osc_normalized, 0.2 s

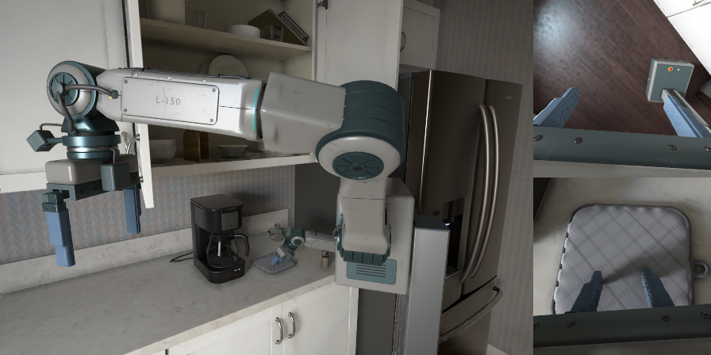R 471 -430 26, 56 -25 -79, -41 -91 0, 50. L 440 620 549, 0 0 -100, 0 -100 0, 110. Camera 86 943 712, 30 -94 -17, -95 -30 -1

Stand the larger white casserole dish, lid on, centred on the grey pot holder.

[-0.032, 0.025, -0.007, 0.000, 0.000, 0.000, 0.09, -0.001, 0.003, -0.001, 0.000, 0.000, 0.000, -1.00]
